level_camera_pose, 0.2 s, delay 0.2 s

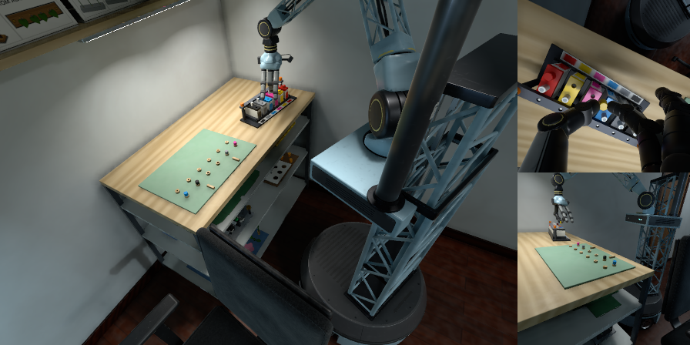R 9 652 1255, -1 100 -7, -20 -7 -98, 11, tips 0 -19 175, 30 96 176, 0 16 177, -30 106 172. Base. Camera 1606, -7 70 71, 100 9 0
R502663564499600493480493402011t500500500i500500500m500500500r500500500 B500500500

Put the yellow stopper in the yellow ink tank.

R510666576499600494480493402000t500507498m500489496r500502499
